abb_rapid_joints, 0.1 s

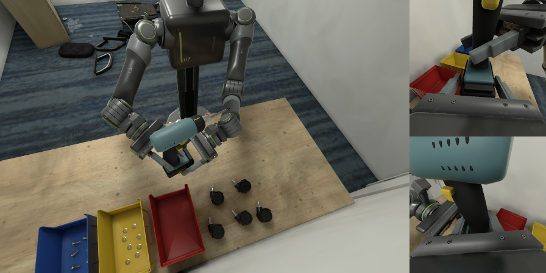R joints 51 39 93 -113 75 -14, 698 -248 326, 71 59 -38, 64 -77 1, 43. L joints 70 -15 52 52 -65 -45, 679 -236 258, 24 -91 -34, -97 -25 0, 77. Torso joints 733. Camera 908 -259 841, -45 20 -87, 30 95 6
T_ROB_R: MoveAbsJ [50.8,38.8,92.7,-112.5,74.7,-13.9], vmax, fine, tool0;
T_ROB_R: g_MoveTo 43.3;
T_ROB_L: MoveAbsJ [69.7,-15.4,52.0,51.8,-64.7,-45.2], vmax, fine, tool0;
T_ROB_L: g_MoveTo 77.4;
Set_torso [732.6];

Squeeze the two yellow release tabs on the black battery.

T_ROB_R: MoveAbsJ [50.9,38.9,92.8,-112.2,74.6,-13.5], vmax, fine, tool0;
T_ROB_R: g_MoveTo 33.9;
T_ROB_L: MoveAbsJ [69.8,-15.5,52.1,51.7,-64.8,-45.0], vmax, fine, tool0;
T_ROB_L: g_MoveTo 37.4;
